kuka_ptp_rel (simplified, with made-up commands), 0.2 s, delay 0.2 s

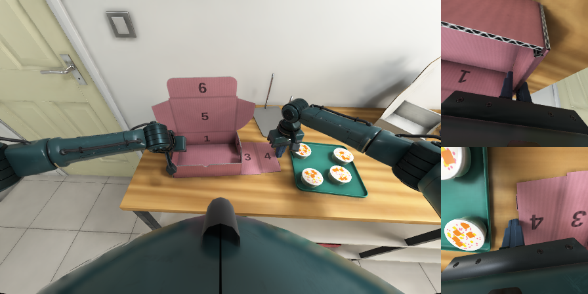R joints 64 36 -77 75 70 -83 27, 528 -233 12, -1 -2 -100, -19 98 -1, 0. L joints 67 42 -91 104 36 -68 77, 527 172 47, 54 3 -84, -5 100 0, 8. Torso joints 449. Base. Head 0 49. Camera 106 -1 534, 66 0 -75, 0 -100 0

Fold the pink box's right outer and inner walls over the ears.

R: PTP_REL {A1 0.37, A2 1.27, A3 1.97, A4 1.44, A5 2.49, A6 -0.41, A7 -0.85}
R: GRIP(1.2)
L: GRIP(0.6)
